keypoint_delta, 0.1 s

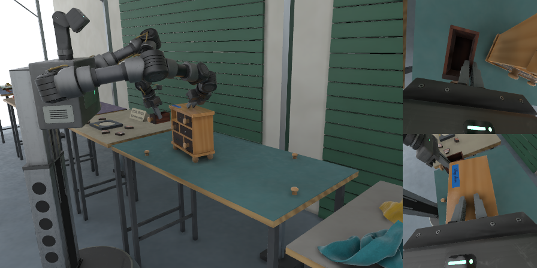R -61 316 1636, -43 63 65, 83 0 55, 20. L -244 400 1777, 29 93 23, 63 0 -78, 5. Base. Camera 574, -1 27 96, 100 3 0

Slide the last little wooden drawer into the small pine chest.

R500508502501502498501502498 L499482435498501496507500491 B500500500
